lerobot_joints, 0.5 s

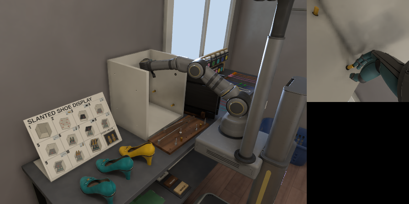R joints -11 51 0 53 -90 63 -2, 687 -86 362, 2 -100 5, 97 1 -26, 22, tips 13 22 104, 20 57 105, 5 57 105. Torso joints 574. Base. Camera -232 986 773, 58 -68 -45, -76 -65 2
{"j1.pos": -10.8, "j2.pos": 50.9, "j3.pos": 0.0, "j4.pos": 52.9, "j5.pos": -89.6, "j6.pos": 63.0, "j7.pos": -1.7, "grip.pos": 27, "thumb_x.pos": 12.5, "thumb_y.pos": 22.2, "thumb_z.pos": 104.3, "index_x.pos": 19.9, "index_y.pos": 56.6, "index_z.pos": 105.5, "middle_x.pos": 5.0, "middle_y.pos": 56.6, "middle_z.pos": 105.3, "t1.pos": 573.6, "forward.pos": 0.0, "left.pos": 0.0, "turn_left.pos": 0.0}

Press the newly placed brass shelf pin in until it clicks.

{"j1.pos": -9.3, "j2.pos": 49.3, "j3.pos": -0.7, "j4.pos": 55.6, "j5.pos": -90.1, "j6.pos": 61.1, "j7.pos": -0.4, "grip.pos": 27, "thumb_x.pos": 12.3, "thumb_y.pos": 22.5, "thumb_z.pos": 103.9, "index_x.pos": 19.9, "index_y.pos": 56.7, "index_z.pos": 105.5, "middle_x.pos": 5.1, "middle_y.pos": 57.4, "middle_z.pos": 105.6, "t1.pos": 573.6, "forward.pos": 0.0, "left.pos": 0.1, "turn_left.pos": 0.0}
